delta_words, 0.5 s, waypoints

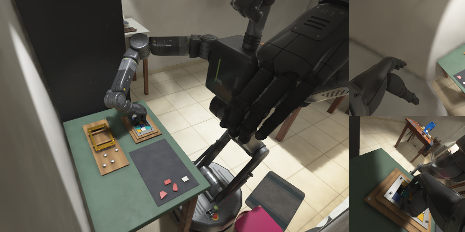R -144 741 811, 3 100 3, 78 -4 62, 10, tips 18 29 106, 18 63 108, 6 45 64, -10 42 58, -22 41 52. L 133 178 230, 0 100 0, 85 0 52, 96, tips 15 12 123, 21 -106 124, 4 -106 125, -13 -107 122, -28 -104 102. Base. Camera 756, 4 65 76, 100 -6 0

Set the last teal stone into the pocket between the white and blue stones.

R down 1 open 1t500499500i500501500m500500500r500500500l500500500 L right 0 B500500500
